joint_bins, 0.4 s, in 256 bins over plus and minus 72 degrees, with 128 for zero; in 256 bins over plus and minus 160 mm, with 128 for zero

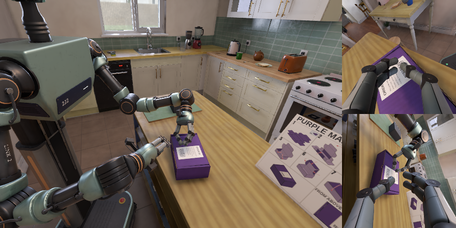R joints 2 23 119 79 -71 -26, 491 -117 1051, 39 85 -35, 48 14 87, 16, tips 0 -17 146, 12 16 147, -12 16 146. L joints 31 -4 76 52 -100 -16, 566 12 973, -3 -82 -58, -86 31 -40, 4, tips 0 11 146, 12 -10 147, -12 -10 147. Torso joints 753. Base. Camera 555 -568 1473, -7 85 -52, 99 10 3

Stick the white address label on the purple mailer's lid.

128 128 128 128 128 128 33 128 128 128 128 128 128 128 128 128 126 126 120 125 134 121 8 128 128 128 128 128 128 128 128 128 128 128 128 128
